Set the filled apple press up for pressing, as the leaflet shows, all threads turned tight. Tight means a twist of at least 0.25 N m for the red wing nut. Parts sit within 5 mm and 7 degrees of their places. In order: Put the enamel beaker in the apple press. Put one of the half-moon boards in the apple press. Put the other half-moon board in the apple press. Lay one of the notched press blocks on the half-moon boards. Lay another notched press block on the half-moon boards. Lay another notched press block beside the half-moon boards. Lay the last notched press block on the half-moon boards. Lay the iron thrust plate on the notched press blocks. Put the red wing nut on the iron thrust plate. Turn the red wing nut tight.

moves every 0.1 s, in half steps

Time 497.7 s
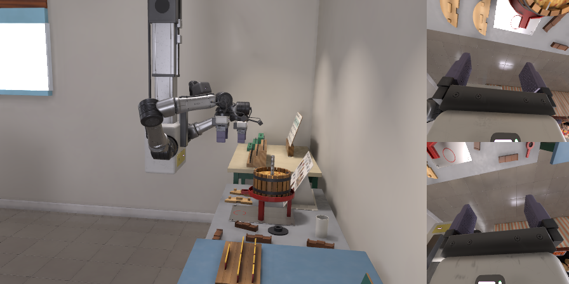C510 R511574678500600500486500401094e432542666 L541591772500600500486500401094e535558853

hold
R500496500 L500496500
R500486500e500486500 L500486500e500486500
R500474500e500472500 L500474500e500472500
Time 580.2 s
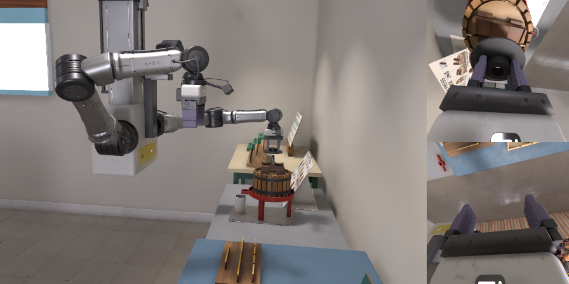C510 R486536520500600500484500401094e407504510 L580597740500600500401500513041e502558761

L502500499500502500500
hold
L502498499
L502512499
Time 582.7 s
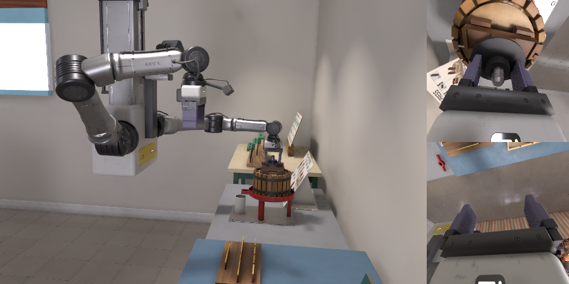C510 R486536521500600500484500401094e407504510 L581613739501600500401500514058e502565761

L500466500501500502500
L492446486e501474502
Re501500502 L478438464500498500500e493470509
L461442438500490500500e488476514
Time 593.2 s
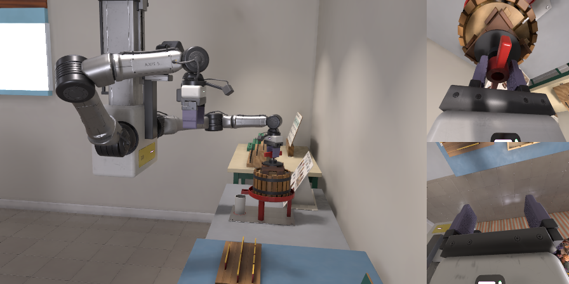C510 R486536521500600500484500401094e407505510 L580605740500600500453500588039e502563761

hold
hold
hold
hold
L500482500
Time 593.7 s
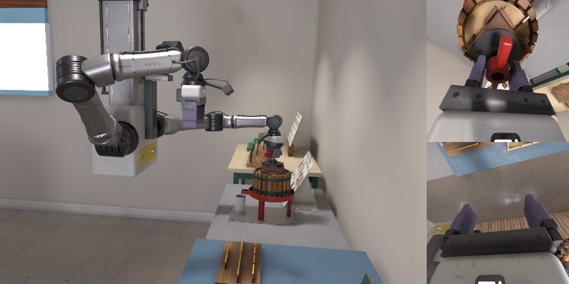C510 R486536521500600500484500401094e407505510 L581605740500600500453500588046e502563761

L499466503
Re500500500 L496460506e497478503
L491464515498500501460e493480509
L484480533498500501460e483492520
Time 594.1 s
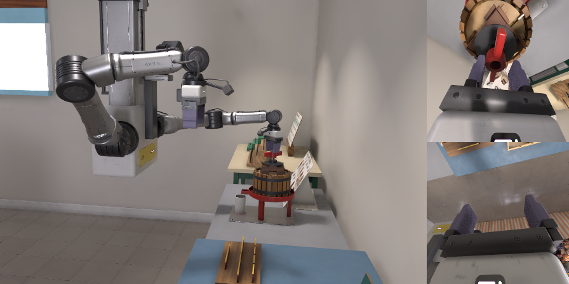C510 R487536520500600500484500401094e407504510 L580597741500600500453500588046e501559762

L474494550500500500460e470498532
L471508549
L477514538500500500460
L489524520500500500464
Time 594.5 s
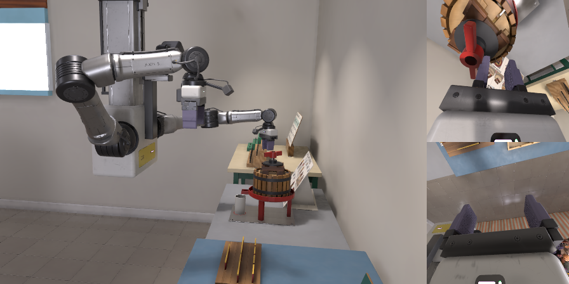C510 R486536521500600500484500401094e407505510 L575598751500600500453500588031e495560768

L501532508
L523522499500496500500
L548506495500492500500
L574500484500490500500
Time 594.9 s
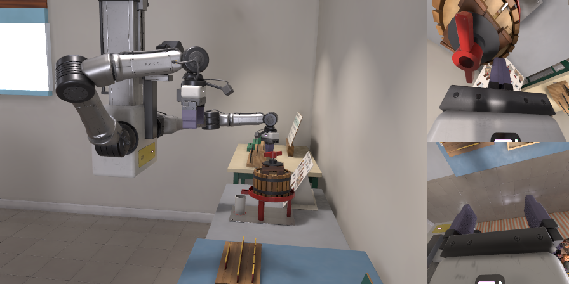C510 R486536521500600500484500401094e407504510 L579603752500600500450500587000e499562764

L585500470500486500500
L563502438500484500500
L528502412502484499500e531496454
L487502412501484497500e497498508
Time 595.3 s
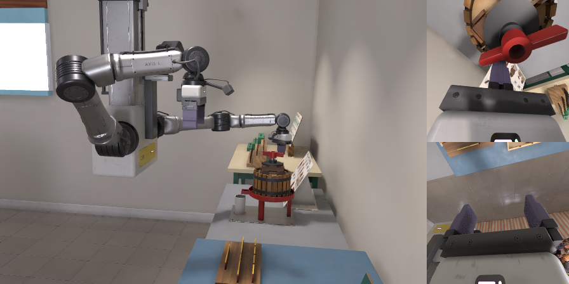C510 R487536521500600500484500401094e407504510 L592603740499600500441500581000e511561748

L451500425499484498500
L419502454500484500500
L405502482500484500500
L414502528498484501500
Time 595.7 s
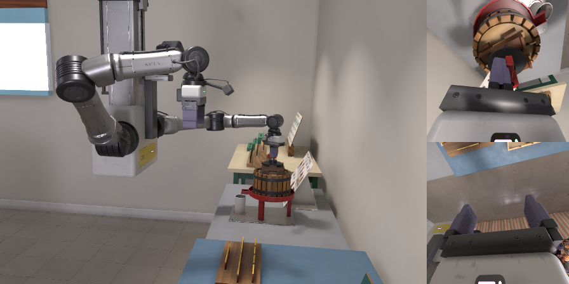C510 R487536520500600500484500401094e407505510 L577603729501600501432500573000e502562761

L436500569498484501500
L479500589499484503500
L523502590499484503500e496492506
L559502573500484500500
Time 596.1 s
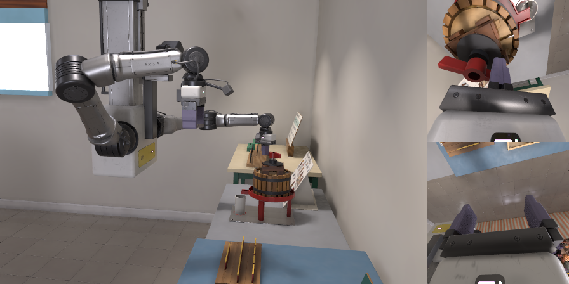C510 R486536521500600500484500401094e407505510 L572604745500600500423500564000e494562769

L578498551500484500500
L587500506500484500500
L585500459502484499500
L552502423502484499500
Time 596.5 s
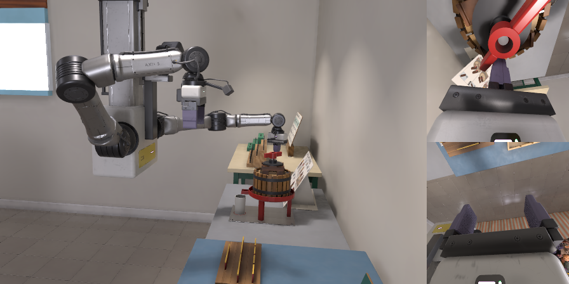C510 R486536521500600500484500401094e407505510 L589604748499600499416500554000e508562753

L514502405502484499500
L473502411502484499500
L444500424499484498500e468500548
L418502461499484498500
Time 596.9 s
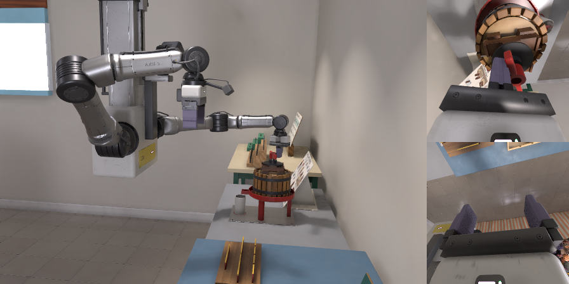C510 R487536521500600500484500401094e407505510 L585604730500600500410500543000e507562754

L405502501500484500500
L423504548499484503500
L456502580498484501500
L496500593498484501500
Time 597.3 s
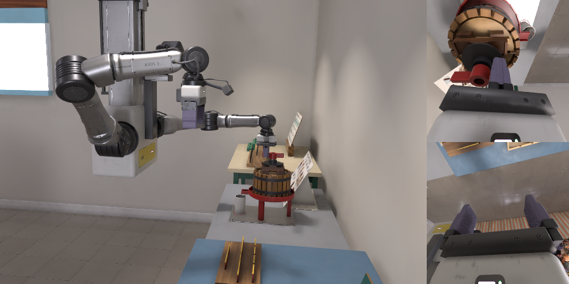C510 R486536520500600500484500401094e407505510 L570604737501600500405501532000e494563769

L527502593501484502500
L561502567501484502500
L588500534500484500500e567492428
L590500481500484500500e578486408
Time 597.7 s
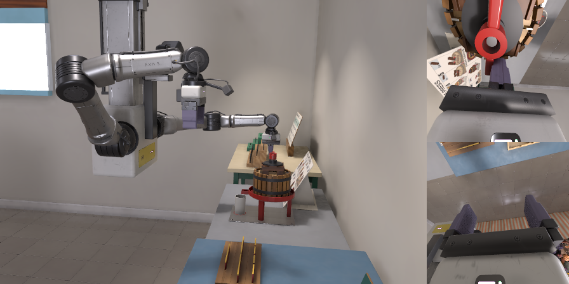C510 R486536521500600500484500401094e407504510 L582605752499600499402500520000e501563762

L573500441502484499500e566490409
L537500414502484499500e538500440
L503500405502484499500
L467500412501484497500
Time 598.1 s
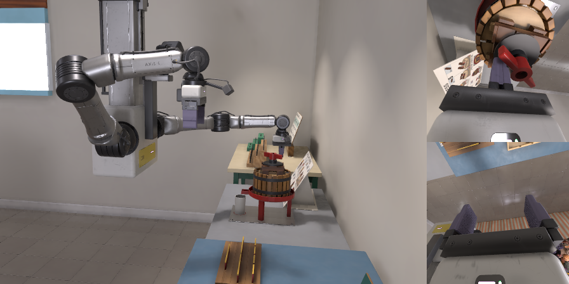C510 R487536521500600500484500401094e407505510 L591605736499600500400499508000e510562749

L434502432499484498500
L413502480498484501500
L410502528498484501500
L434502565498484501500
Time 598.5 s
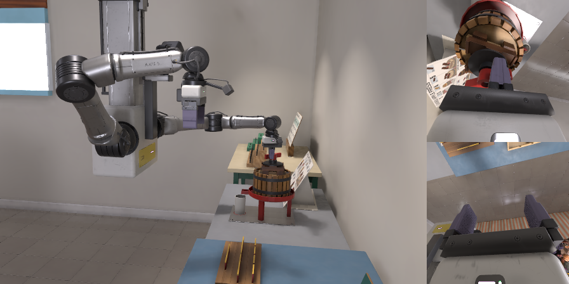C510 R487536520500600500484500401094e407505510 L574605731501600500400501496000e499564764

L465502587499484503500e451492549
L505500594499484503500
L539500588500484500500
L570502553500484500500
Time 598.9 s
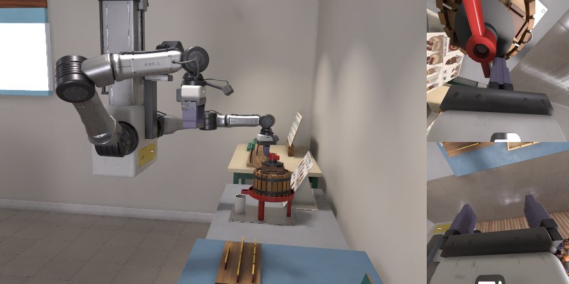C510 R486536521500600500484500401094e407505510 L574605749500600499401500483000e494563769

L592502511500484500500
L585500466502484499500
L561500428502484499500
L526502408502484499500
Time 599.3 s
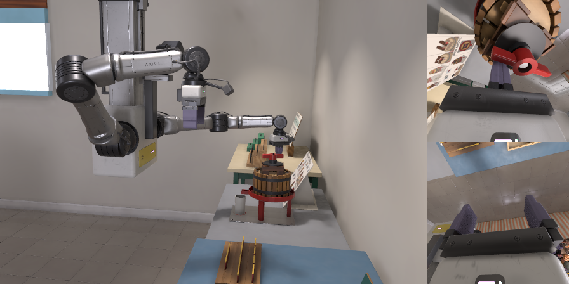C510 R487536521500600500484500401094e407504510 L589606747500600499404499473000e509563751

L500502404502486499500e510500483
L479502424500488500500e493500509
L464500452500490500500e483502527
L472500479e482500525
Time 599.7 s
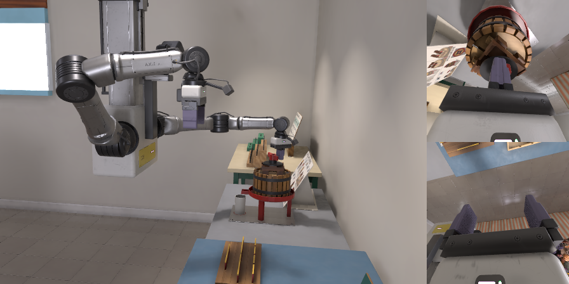C510 R487536521500600500484500401094e407504510 L587606728500600500407500462000e509563751

Le493498509
hold
hold
hold
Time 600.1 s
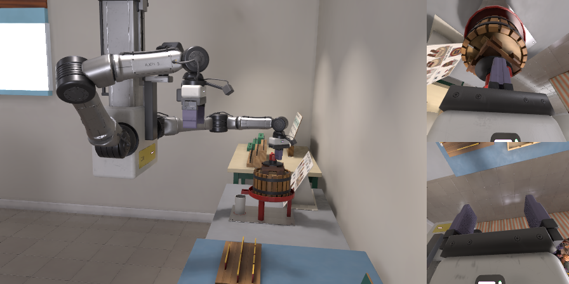C510 R486536521500600500484500401094e407505511 L586606727500600500408500462000e508563752

hold
hold
L498500501
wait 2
L473502498
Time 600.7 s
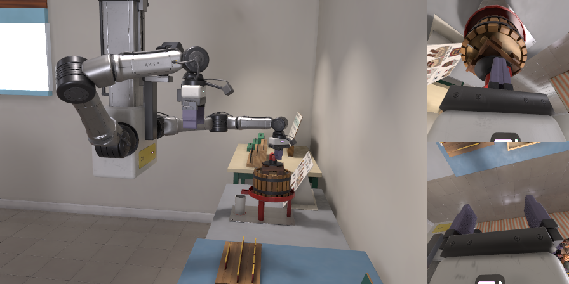C510 R486536521500600500484500401094e407505510 L585606727500600500408500462000e508563753

L446502497
L441502505
L451502512
L466500517
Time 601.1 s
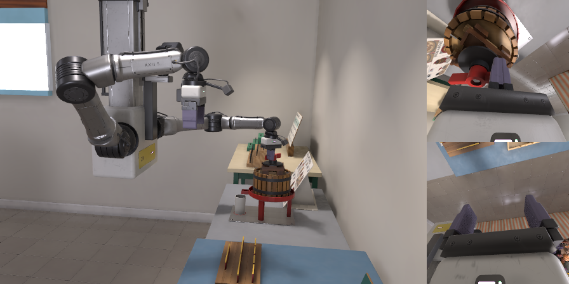C510 R486536521500600500484500401094e407505510 L574606728500600500408500462000e500564763

L477500518
L486500513
hold
hold
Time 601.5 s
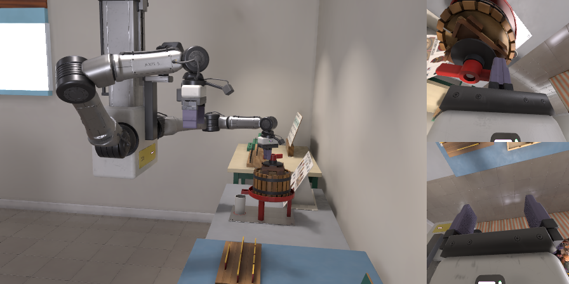C510 R487536520500600500484500401094e407505510 L572606730500600500407500462000e498564765

hold
L495500513
L490500517
L490500517
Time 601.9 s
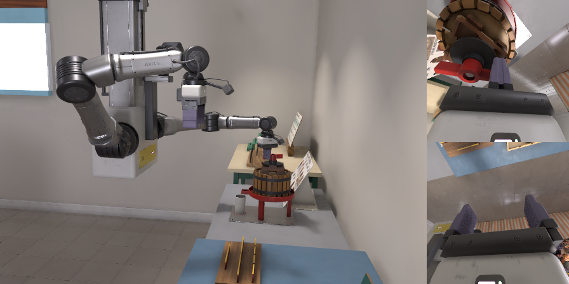C510 R487536520500600500484500401094e407505510 L571606730501600499407500463000e497564766

hold
hold
L497490503
L497478493
L494458492
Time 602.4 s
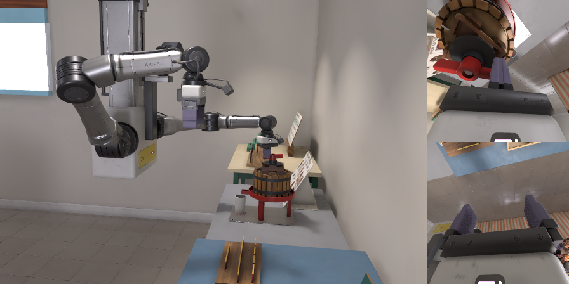C510 R486536521500600500484500401094e407505511 L570604730500600500408500462000e497564766

L485448491500500500540
L454456489500500500540e475480524
L421470488500500500540e453486544
L396474486500500500540e441494551
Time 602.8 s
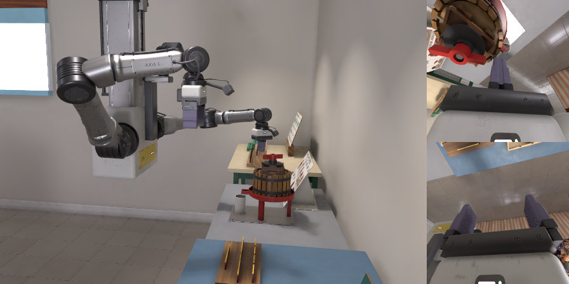C510 R487536521500600500484500401094e407505510 L561595728500600500408501462000e492560771

L384470482498500501540e435492552
L379470482499500503540
L384472482501500502540
L407478485500500500536
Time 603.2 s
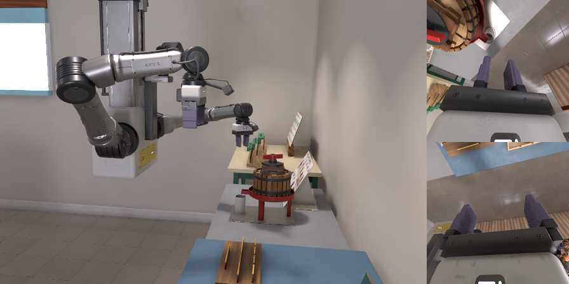C510 R486536521500600500484500401094e407505510 L535588724501600501408501462033e479559781

L434484489
L467492494499500503500
hold
hold
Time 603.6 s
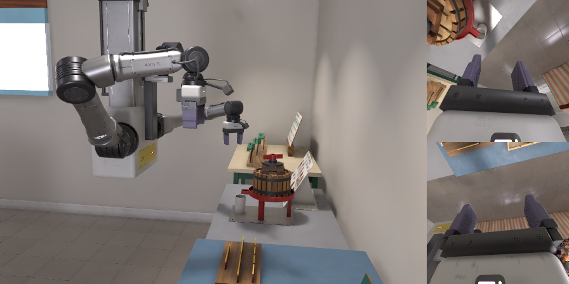C510 R486536521500600500484500401094e407505510 L526586722500600500408500462060e475558783

hold
hold
L500500500
hold
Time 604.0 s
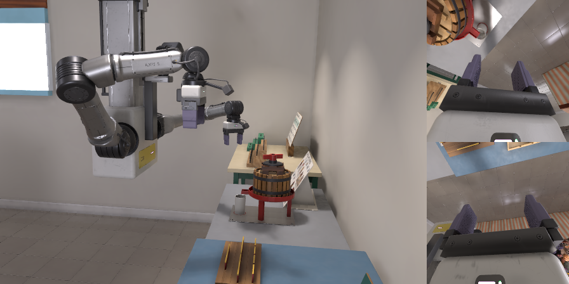C510 R486536521500600500484500401094e407505511 L526586722500600500408500462060e475558783

hold
hold
hold
hold
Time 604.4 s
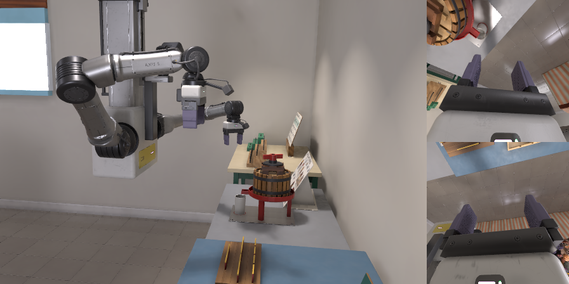C510 R486536521500600500484500401094e407505511 L526586722500600500408500462060e475558783

done
